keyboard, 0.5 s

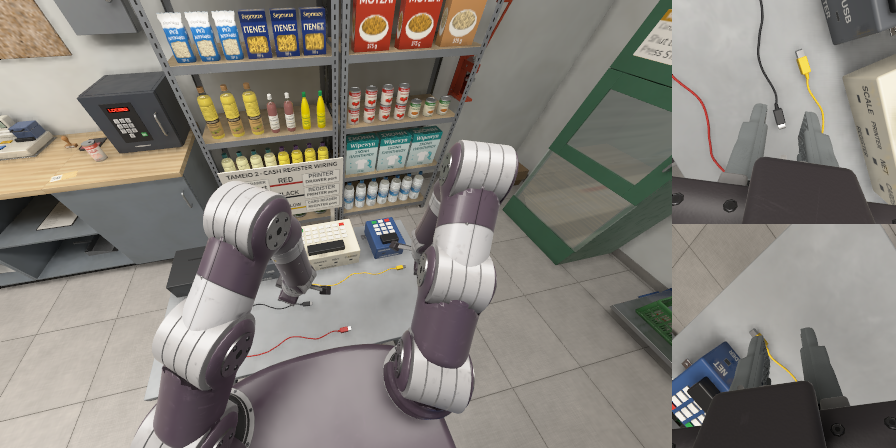R 289 697 404, 26 95 16, -25 23 -94, 30. L -148 702 331, -28 92 28, 32 -18 93, 30. Base. Camera 878, 0 75 66, 100 0 0

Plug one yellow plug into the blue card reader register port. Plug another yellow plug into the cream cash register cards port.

R> a20 f45 w62 k8 q13 l8 L> a11 f40 w45 k5 q17 j6
